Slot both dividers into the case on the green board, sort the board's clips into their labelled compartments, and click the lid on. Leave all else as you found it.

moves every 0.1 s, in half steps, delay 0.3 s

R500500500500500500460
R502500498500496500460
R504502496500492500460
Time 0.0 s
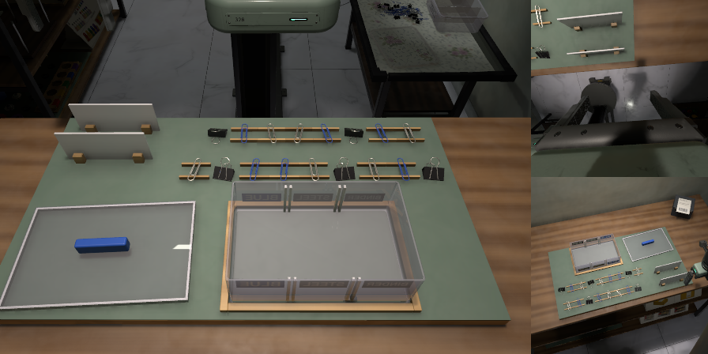C550 R418585403500600500400500500110e464480465

R505506493500484500460
R509508489500474500460
R510508485500468500460
R512510483500466500460
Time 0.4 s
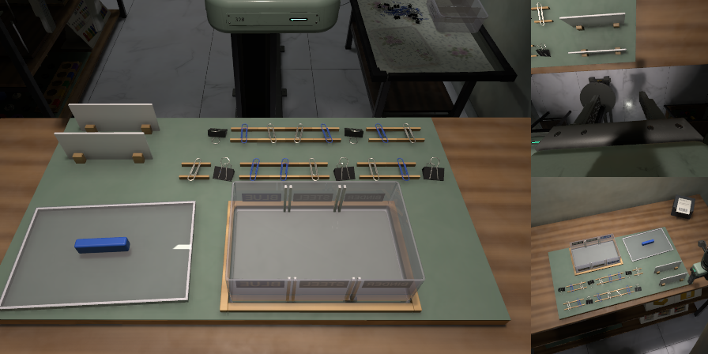C550 R419586402500600500400500495070e464480465

R512510483500464500466
R512510483500464500500
R512510485500464500500
R512510485500464500500
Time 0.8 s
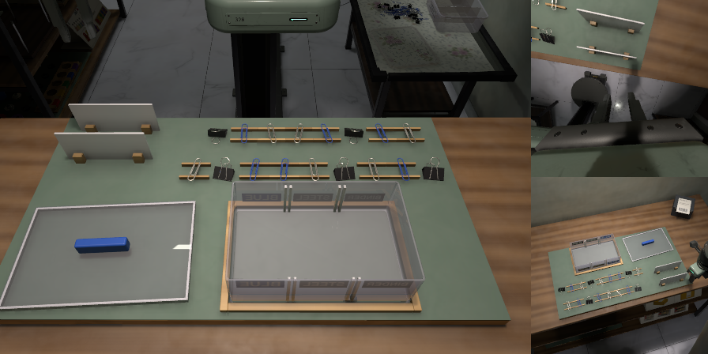C550 R421588399500600500404500471029e463481464

R512510485500466500500
R512510483500466500500
R510510483500464500500
R510510483500464500500
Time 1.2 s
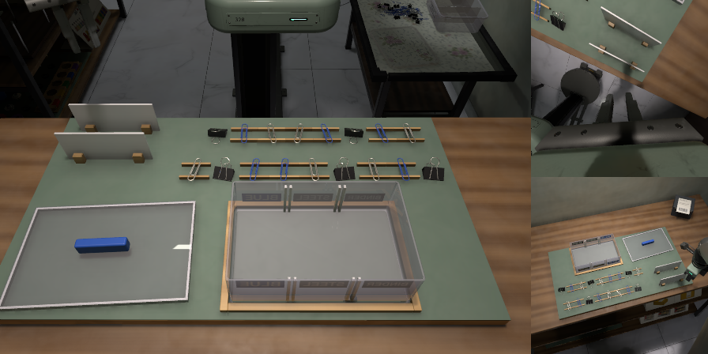C550 R424590395500600500416500446022e462482462

R512510483498464500500
R512510485498464500500
R512510485500466500500
R512510483500466500500
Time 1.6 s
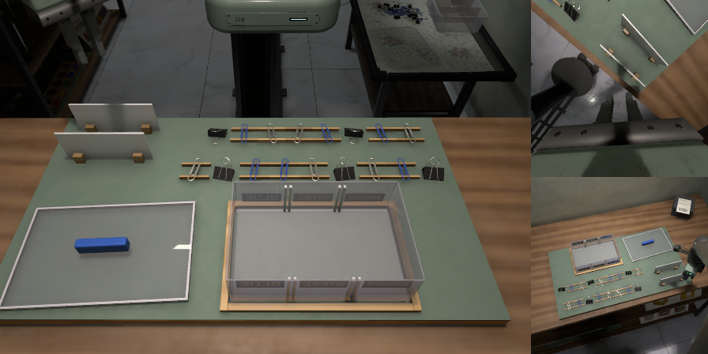C550 R426592391500600500434500425022e460484459

R514510482500464500500
R512508485500464500500
R512510485500464500500
R512512485500466500500
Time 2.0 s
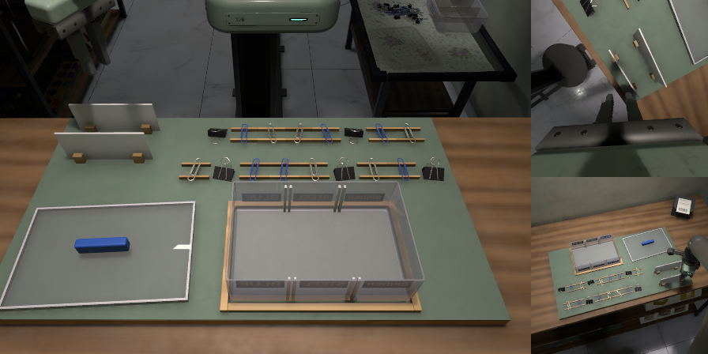C550 R429594388500600500457500410022e458485457

R512518483500466500500
R510528485500466500500
R509534487500474500500
R505534491500486500500
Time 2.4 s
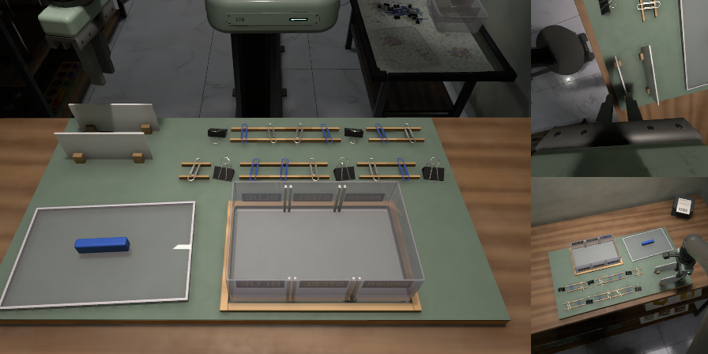C550 R432597384500600500483500401022e456487455

R502524498
R500510500
hold
hold
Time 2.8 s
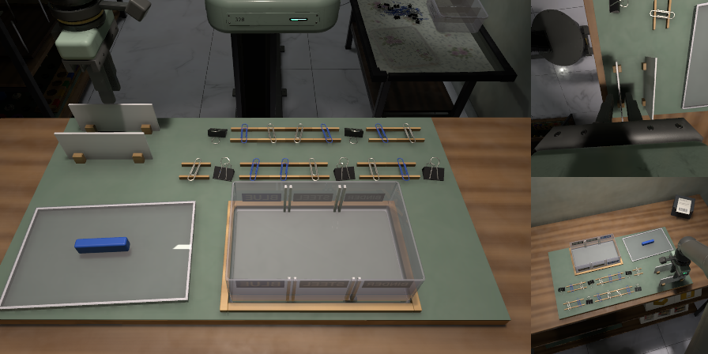C550 R434604382500600501499501400022e454490451

R498502500
R498512500
R496526502
R492544503
R490554501498498498500
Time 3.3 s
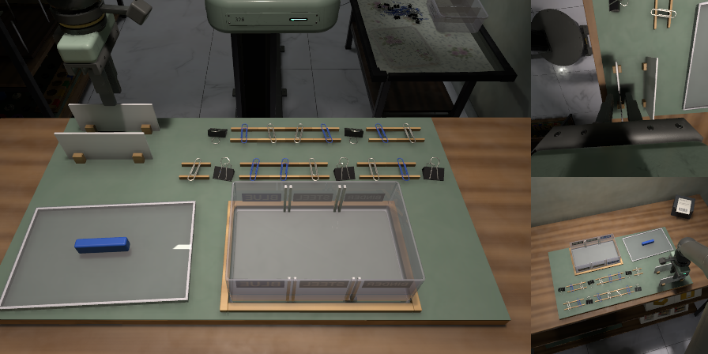C550 R433605382500600500499500400022e453491450

R492546501
R496528502500500500500
R498514500
R498508500
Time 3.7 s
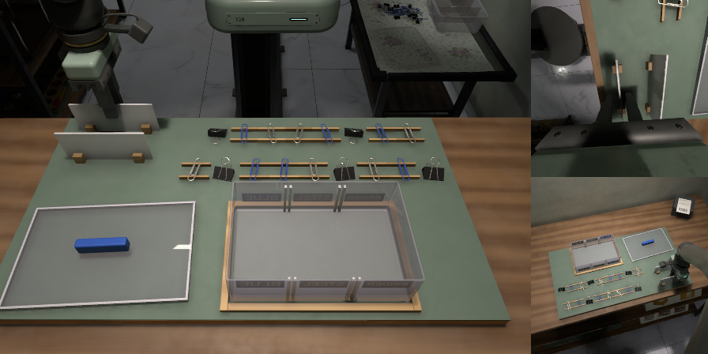C550 R432614382501600500500500400022e450495447

hold
hold
R500500500500500500478
hold
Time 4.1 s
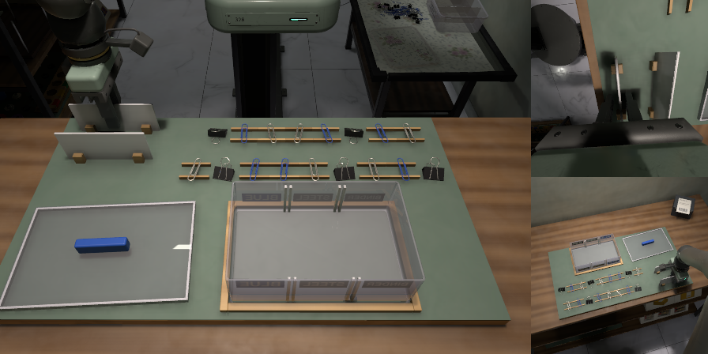C550 R431618382501600500500500400022e448497445

hold
hold
R500496500
R500482500
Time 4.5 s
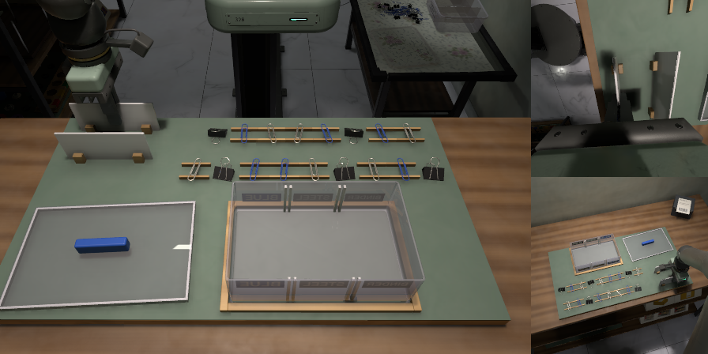C550 R431618382501600500500500400002e448497445

R500464500
R500434500
R504410498500502500500
R521410488500510500500
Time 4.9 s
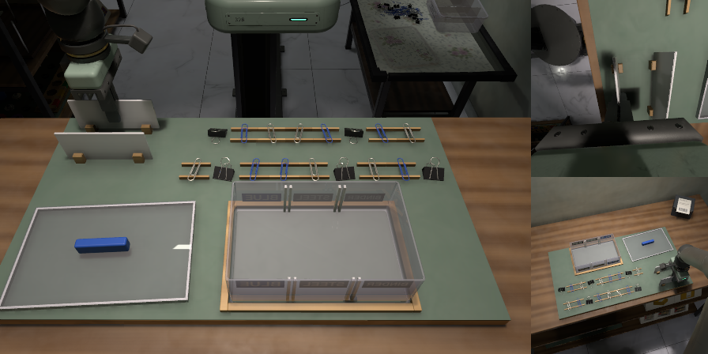C550 R431615382501600500500500400002e449496446

R539426474500518500500
R558460460500526498500
R571486452500534498500
R579500449500538500500
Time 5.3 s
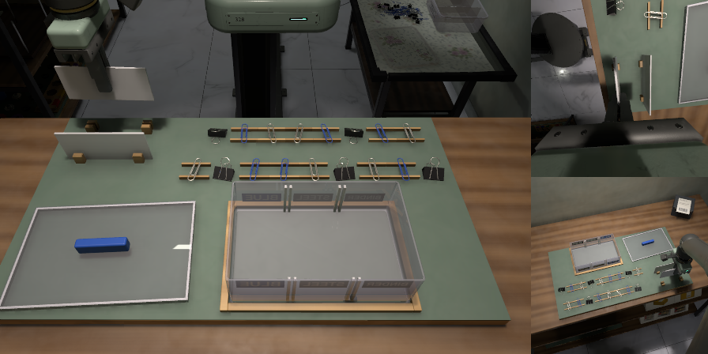C550 R434597380500600499495499400002e454489453

R581500447498538500500
R579502447498538498500
R577502448498538498500
R579500449498538498500
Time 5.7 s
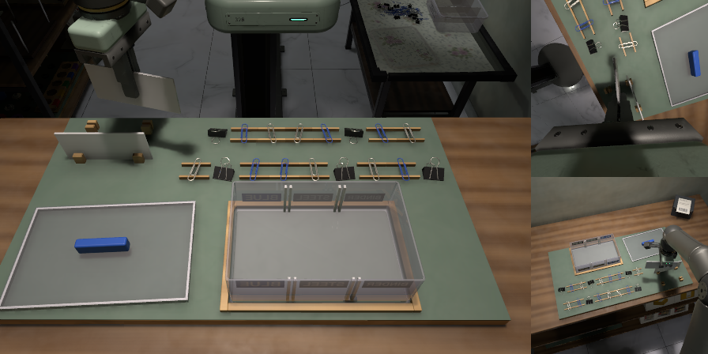C550 R450594369501600499469499405002e462489448

R581500449500538500500
R579500447500536500500
R579500447498536498500
R579500449498538498500
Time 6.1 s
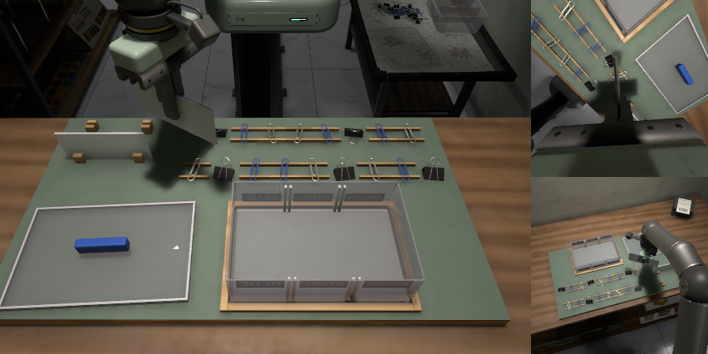C550 R467594358501600498442499418002e469492440

R579500449498538498500
R579500447498538498500
R577500448498538500500
R579500447500538500500
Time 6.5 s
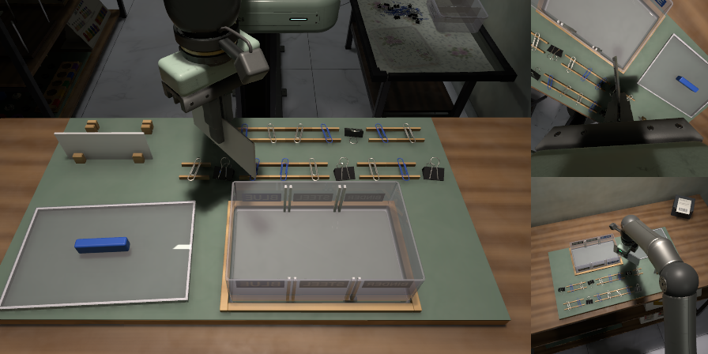C550 R485594346501600497421499438002e479498431

R579500449500538498500
R577500450498538498500
R579502449498536498500
R577502450498536500500
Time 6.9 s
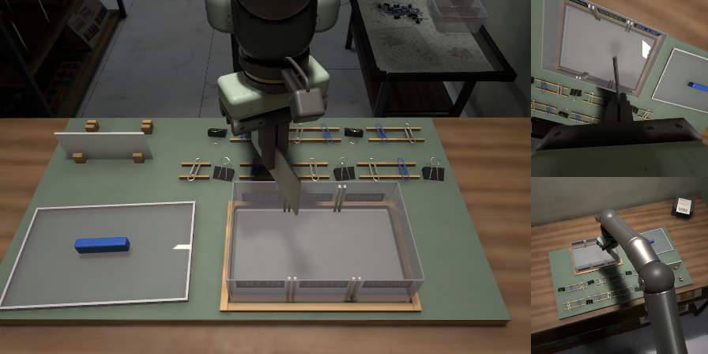C550 R502594334500600496407499464002e489506422

R569502452498534500500
R549512467498524498500
R526520481498512498500
R509514493
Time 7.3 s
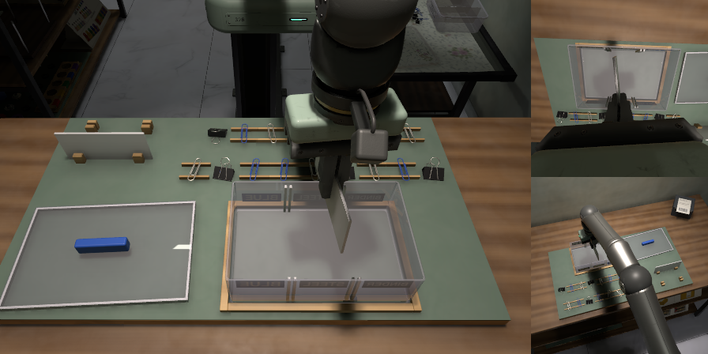C550 R519594322499600495400499491002e501520414

hold
R498500500500500500500
hold
R500502500
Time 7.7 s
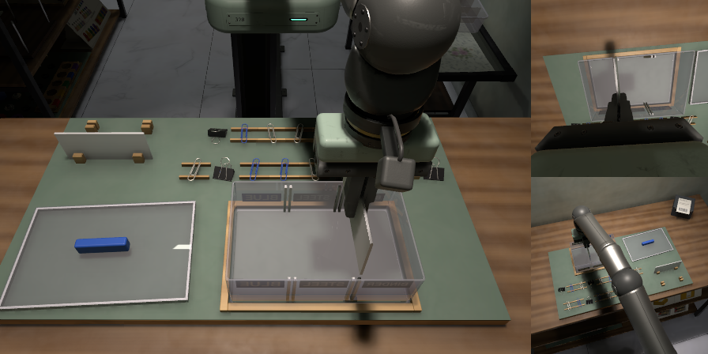C550 R524597319500600494400500500002e505530410

R500508502
R503516506502502500500
R503520508
R501520506
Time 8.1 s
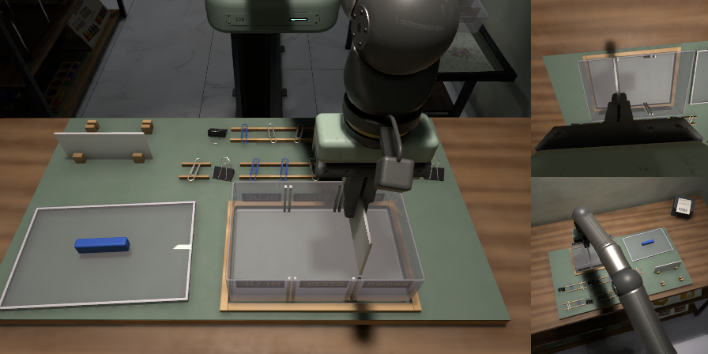C550 R524597319500600494400500500002e505530410

R498520502502500500500
R500520498506500499500
R500514498
hold
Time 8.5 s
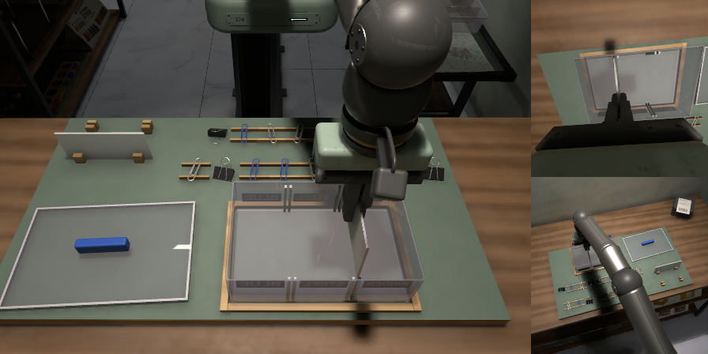C550 R524602320500600495400500501002e505530410

hold
hold
R500512500502500502500
R500524500504500502500
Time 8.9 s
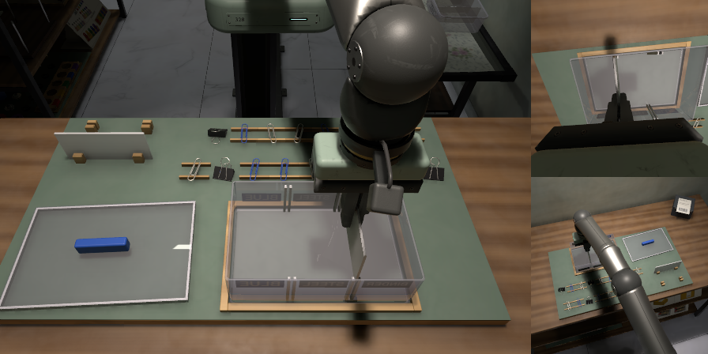C550 R524604320500600498400500501002e505533408

R500540498
R500546498502500500500
R500542498
R500532498
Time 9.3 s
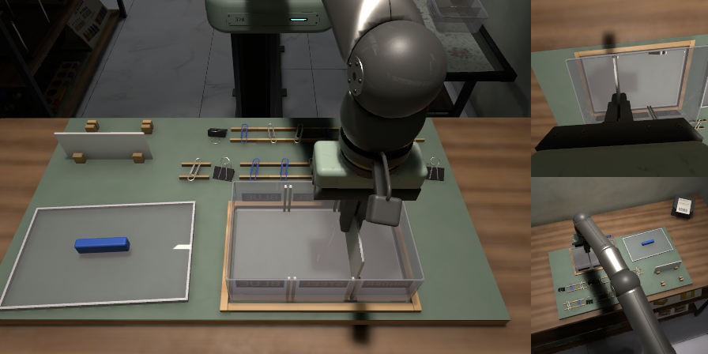C550 R524608319499600500400500501002e506536408

R500520500
R500512500
R500506500
hold
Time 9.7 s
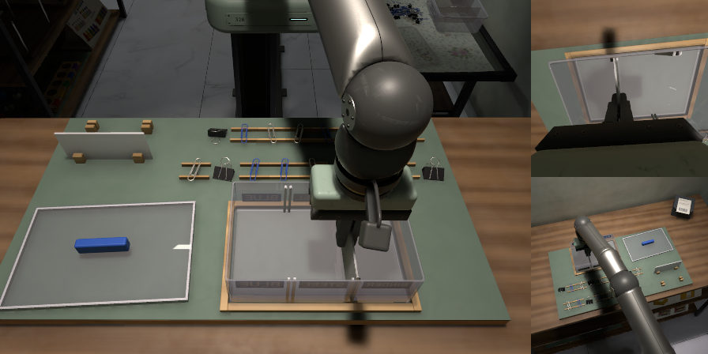C550 R524616319500600501400500501002e506541406

hold
R500502500502500500514
hold
hold
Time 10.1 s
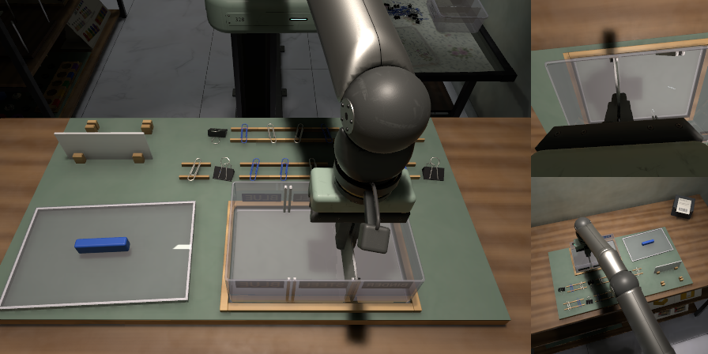C550 R524617319500600500400500501002e506541406

R500500502
R500492502
R500476500
R500450500
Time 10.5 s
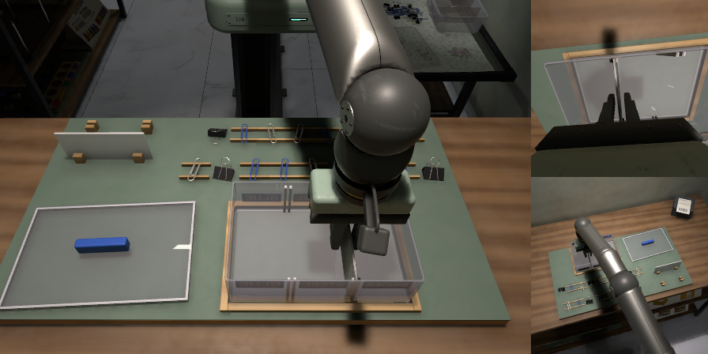C550 R524617319500600501400500501016e506542406

R498422500500498500500
R479422510500490500500
R450452523500476500500
R431478531500466500506
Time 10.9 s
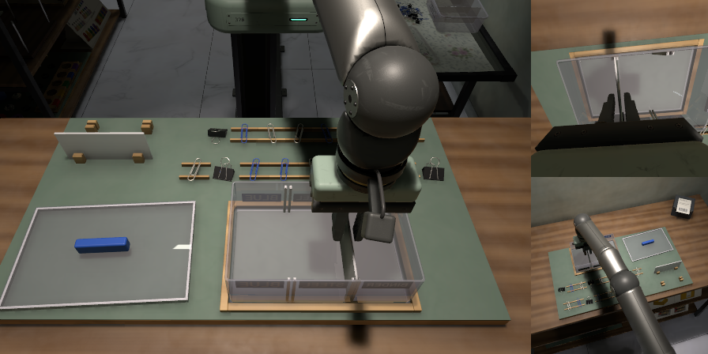C550 R524609319500600501400500500016e506540406

R425494536500464500500
R427500536500464500500
R427500536500464500500
R425498534500464500500
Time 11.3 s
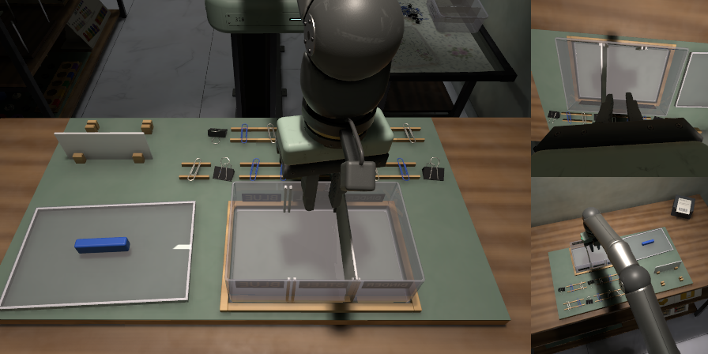C550 R513600325500600500402500481022e500525411

R425498534500464500500
R425500534502464500500
R425500534502464500500
R425500534500464500500
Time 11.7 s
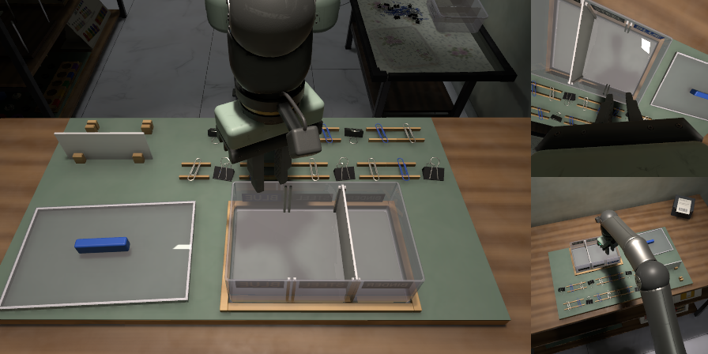C550 R497600333500600500411500454022e489513418

R427498536500464500500
R427500534500462500500
R425500534500464500500
R425500534500464500500
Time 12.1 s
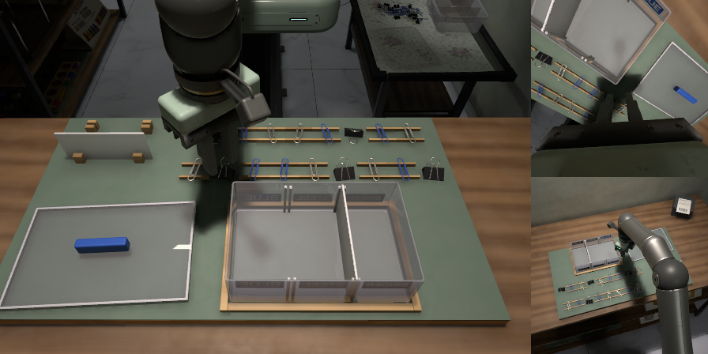C550 R480600341500600500427500431022e479506423

R425500534500464502500
R427500534500464500500
R427500536500464500500
R425500534500464500500
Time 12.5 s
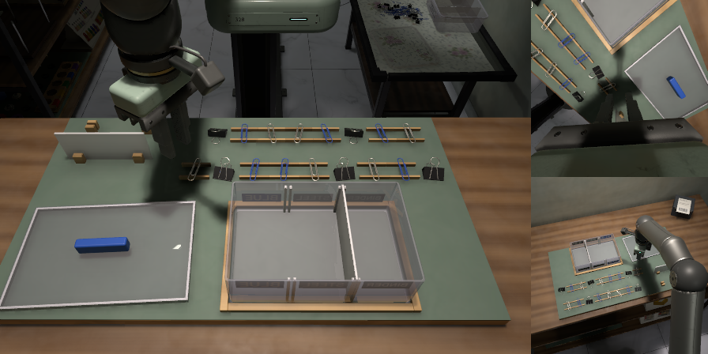C550 R464600349500600500450500414022e469501429

R427500534500464500500
R427502534502464500500
R429504534500466500500
R444514526500472500500
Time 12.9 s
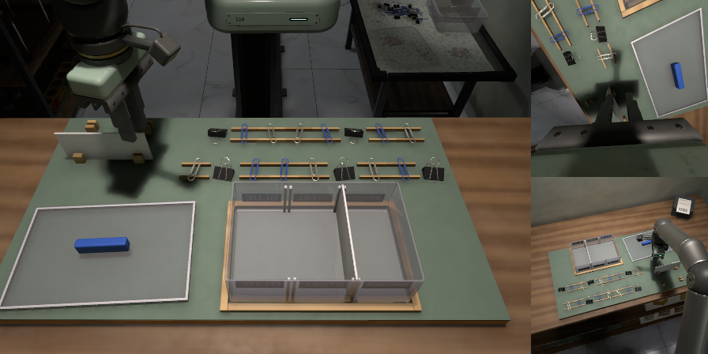C550 R448600357500600499475499403022e460499436

R469526515500484500500
R488526505
hold
R500502500500500502500
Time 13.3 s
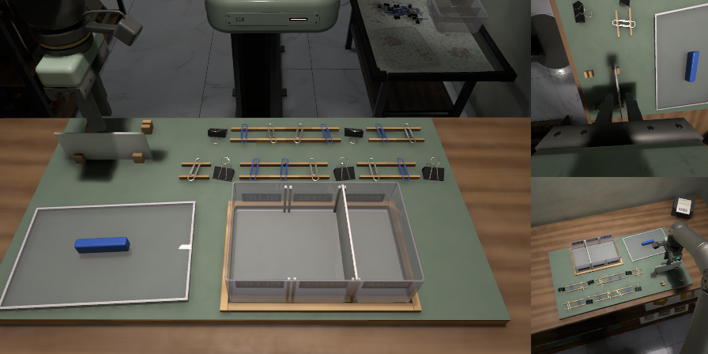C550 R434602364500600500499500400022e452498440

hold
hold
R498510500
R496526500
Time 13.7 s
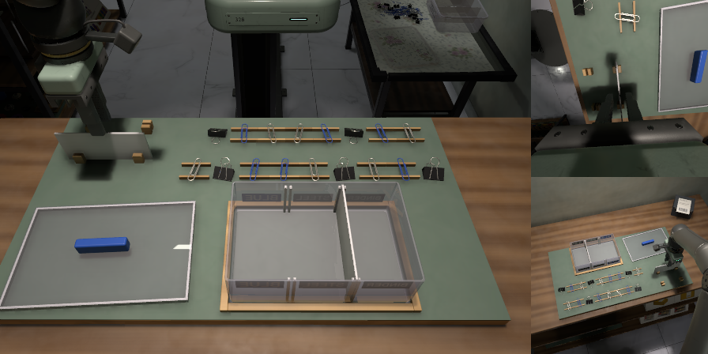C550 R434605364500600500500500400022e451499440

R492544501
R490554503
R492546501
R496530500
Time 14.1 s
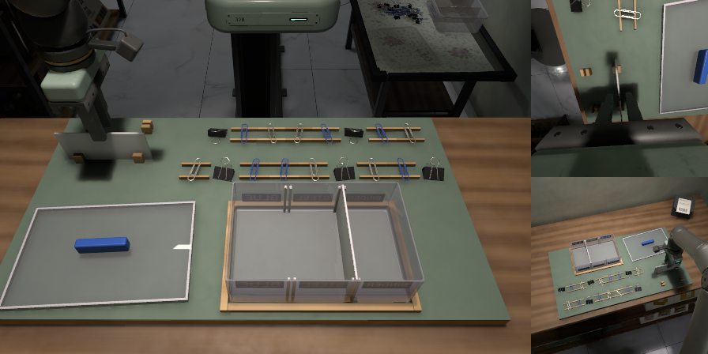C550 R433608364499600500500500400022e450500439

R498514500500500500500
R498506500
R498502500
hold
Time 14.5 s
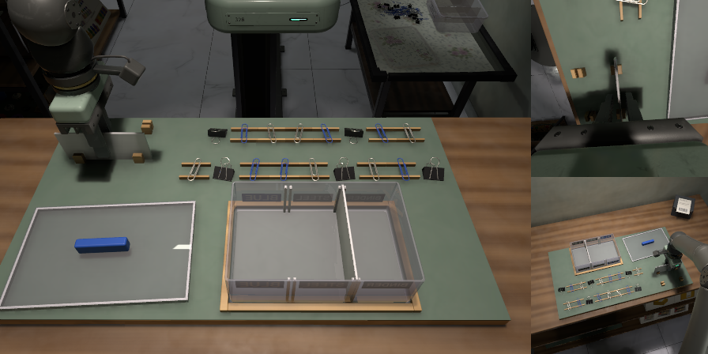C550 R432617364500600500500500400022e448505436

R500500500500500500478
hold
hold
hold
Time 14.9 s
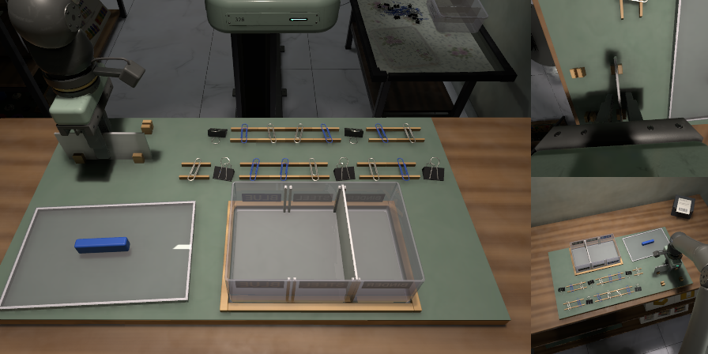C550 R431618364500600500500500400022e448505435

R502498500
R502484500
R500464500
R498432500
R502410498
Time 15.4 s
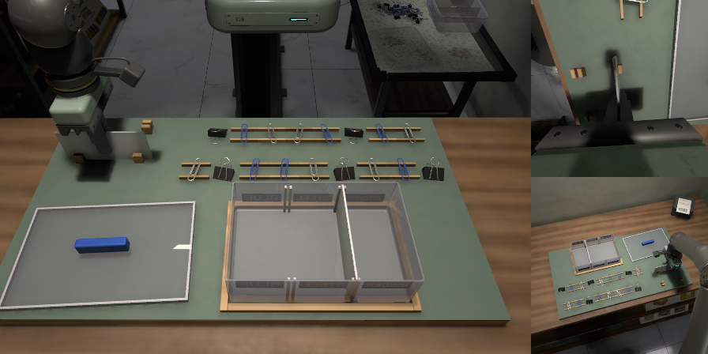C550 R431617364500600500500500400002e448505435

R517410490500508498500
R532428481500520498500
R549460473500530500500
R559486466500534500500
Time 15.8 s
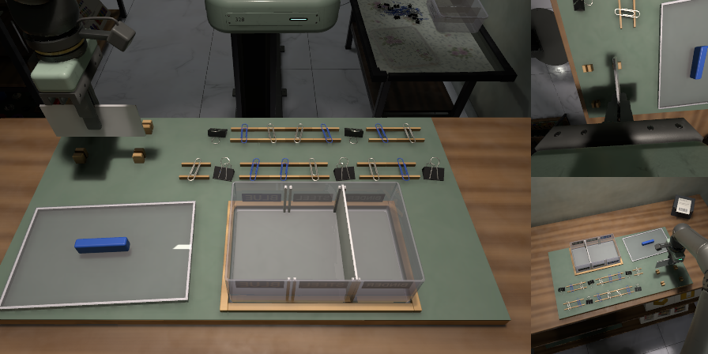C550 R432601364500600500499500400002e450499440

R563500463500536498500
R563502463500538498500
R563500463500538500500
R562500461498538500500
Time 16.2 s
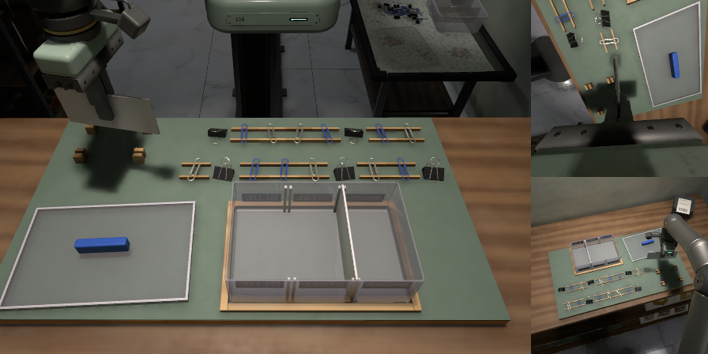C550 R443594357500600499476499403002e457497439

R563502463498538498500
R563500463498536498500
R563500463498536498500
R563500463500538498500
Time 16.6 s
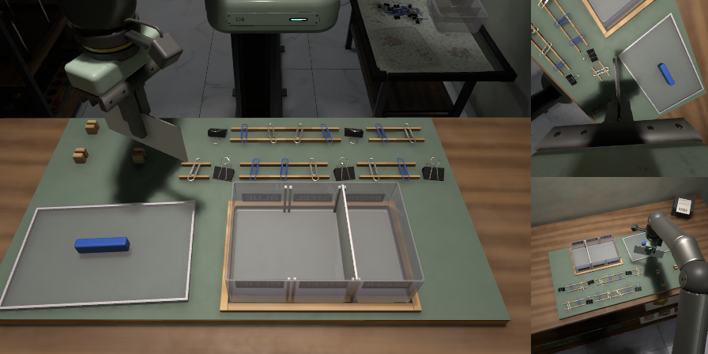C550 R457594349501600498448499414002e465499433

R561500463500538500500
R563500463498536500500
R563500463498536498500
R563500463498538498500
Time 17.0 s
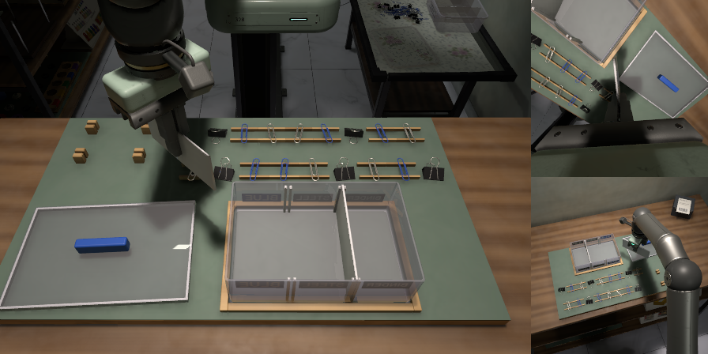C550 R470594340501600498426499433002e472503427

R562500461500538500500
R564500463500538498500
R561502463498538498500
R561500463498536500500
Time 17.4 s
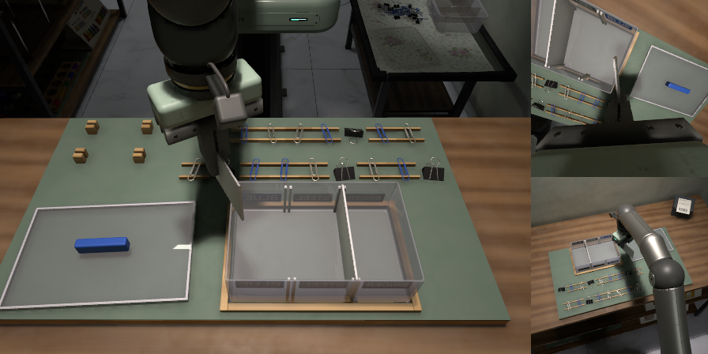C550 R484594332501600496410499457002e481508421

R561500463498536500500
R557502466498534498500
R538512478500524498500
R523520488500512500500
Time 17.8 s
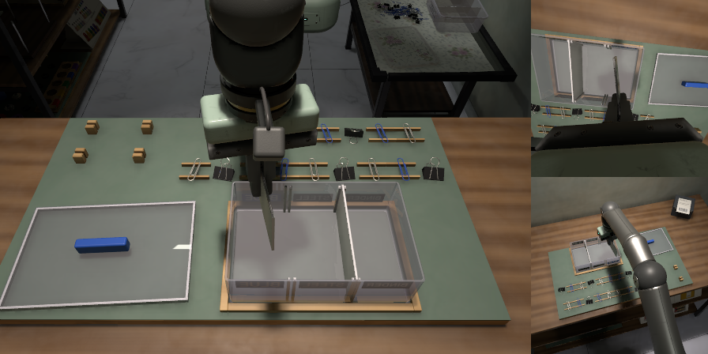C550 R498594323500600495401499484002e490517415

R508516495
hold
R500500500
hold
